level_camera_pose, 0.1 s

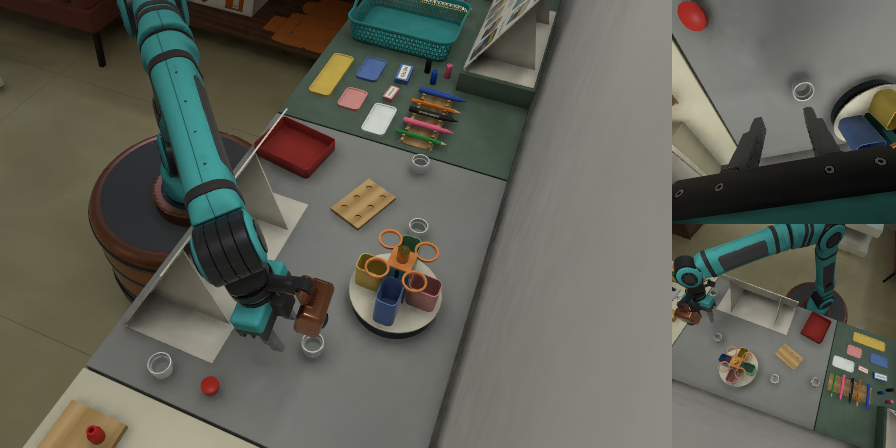R -66 790 419, 26 96 -1, 29 -7 96, 47. Base. Camera 932, 2 78 63, 100 -3 0
R484698355526596499529493596047 B500500500

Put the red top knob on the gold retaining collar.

R468703348541591503504495600047
